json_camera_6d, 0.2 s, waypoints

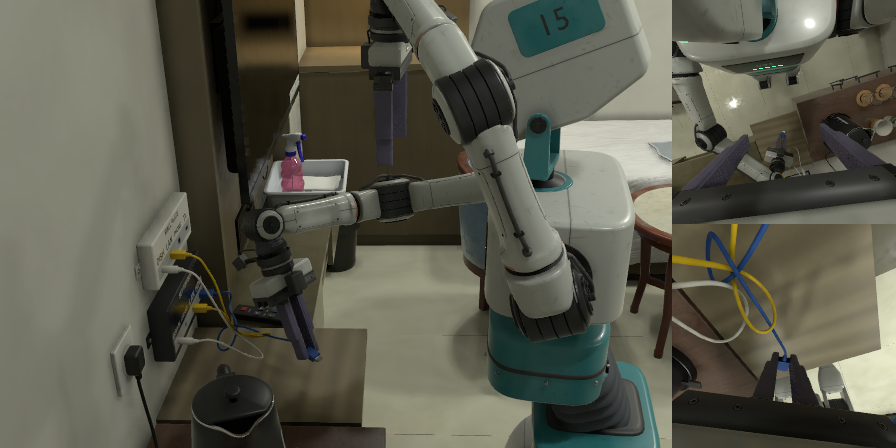R -57 242 1489, 31 93 19, 61 -35 71, 20. L 90 -130 1234, 4 91 42, -23 42 -88, 128. Base. Camera 909, -4 -91 -42
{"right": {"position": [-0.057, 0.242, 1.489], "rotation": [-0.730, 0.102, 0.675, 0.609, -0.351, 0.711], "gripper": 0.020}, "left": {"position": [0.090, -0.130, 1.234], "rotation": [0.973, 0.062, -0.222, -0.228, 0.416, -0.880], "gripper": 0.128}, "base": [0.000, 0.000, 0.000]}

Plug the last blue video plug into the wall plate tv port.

{"right": {"position": [-0.083, 0.148, 1.481], "rotation": [-0.074, 0.065, 0.995, 0.994, -0.074, 0.079], "gripper": 0.000}, "left": {"position": [0.090, -0.130, 1.235], "rotation": [0.973, 0.063, -0.222, -0.228, 0.416, -0.881], "gripper": 0.128}, "base": [0.000, 0.000, 0.001]}
